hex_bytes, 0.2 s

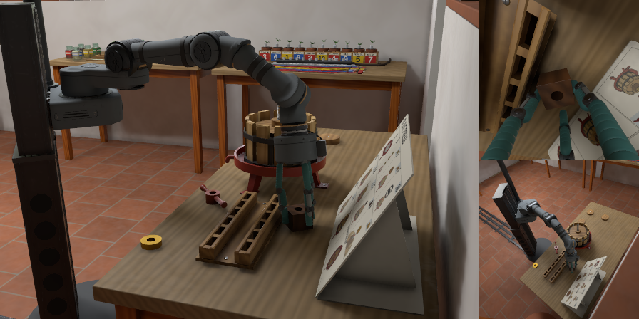R 140 523 1101, 8 97 -23, 66 12 74, 63. Base. Camera 556, -1 32 95, 100 2 0

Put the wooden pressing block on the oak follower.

7FE81D67A7F781284A966800800800
